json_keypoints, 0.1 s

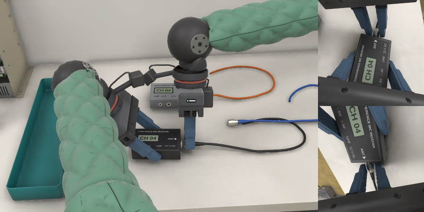R 820 187 23, -23 27 -94, 62 -70 -35, 19. L 873 237 19, -51 -44 -74, -65 76 0, 65. Camera 471 629 598, 53 -54 -65, -73 -68 -3
{"right": {"points": [847.3, 154.4, 135.4, 807.5, 200.3, 30.1, 831.6, 172.8, 16.3]}, "left": {"points": [934.0, 289.1, 108.0, 845.3, 268.7, 19.1, 900.7, 204.5, 18.9]}}

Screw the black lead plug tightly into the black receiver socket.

{"right": {"points": [811.8, 196.0, 144.1, 804.3, 205.0, 23.1, 830.1, 175.7, 25.7]}, "left": {"points": [933.8, 290.1, 108.0, 847.8, 266.1, 19.3, 897.5, 208.6, 19.2]}}
